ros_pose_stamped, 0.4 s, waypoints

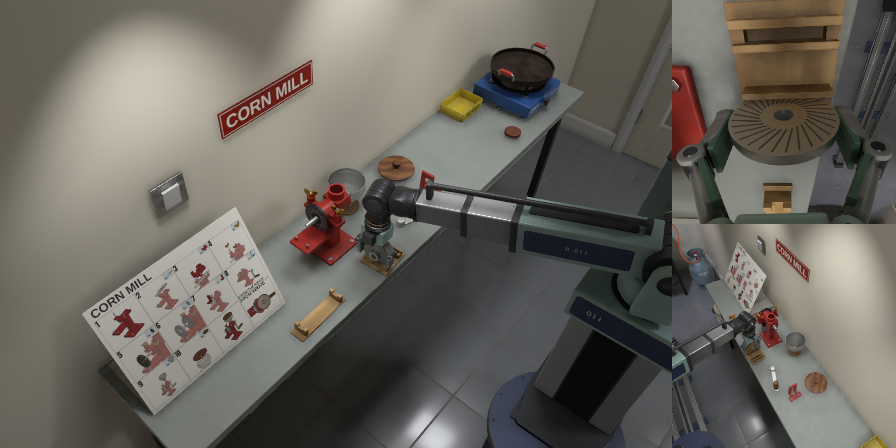R 221 -614 42, 0 0 -100, -5 100 0, 81. Base. Camera 1062 -35 1275, -51 -44 -74, -65 76 0
pose: {position: {x: 0.2209, y: -0.6144, z: 0.0422}, orientation: {x: 0.027, y: -1.000, z: 0.002, w: 0.000}}
gripper: {position: 0.0808}
base: {forward: 0.0000, left: 0.0000, turn_left: 0.000}

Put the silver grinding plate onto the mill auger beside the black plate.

pose: {position: {x: 0.2220, y: -0.6142, z: 0.0703}, orientation: {x: 0.027, y: -1.000, z: 0.001, w: 0.000}}
gripper: {position: 0.0709}
base: {forward: -0.0001, left: 0.0000, turn_left: 0.000}
